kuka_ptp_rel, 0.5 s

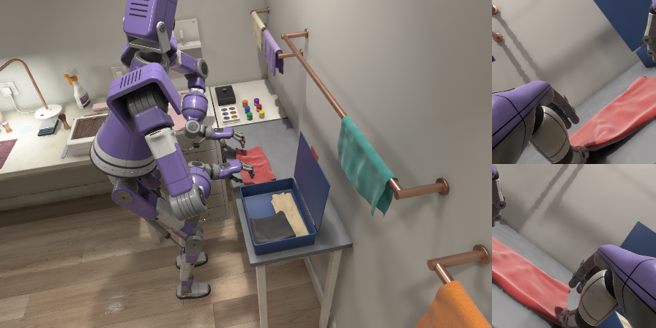R joints 40 43 -94 115 -59 -73 104, 336 -72 769, 55 9 -83, 82 14 56, 36, tips 15 21 125, 21 72 126, 4 72 126, -12 73 122. L joints 64 46 -124 116 -53 -86 121, 334 128 768, 55 -8 -83, -82 12 -55, 36, tips 15 -21 124, 21 -72 125, 4 -72 125, -12 -73 122. Torso joints 461. Base. Camera 232 -1134 1757, 8 75 -65, 99 -16 -6

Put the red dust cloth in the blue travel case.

R: PTP_REL {A1 6.40, A2 4.69, A3 0.52, A4 11.00, A5 16.47, A6 3.28, A7 -11.50}
R: GRIP(36.4)
L: PTP_REL {A1 4.66, A2 8.21, A3 1.42, A4 10.47, A5 6.56, A6 9.12, A7 -8.17}
SET_torso({t1 -1.0})
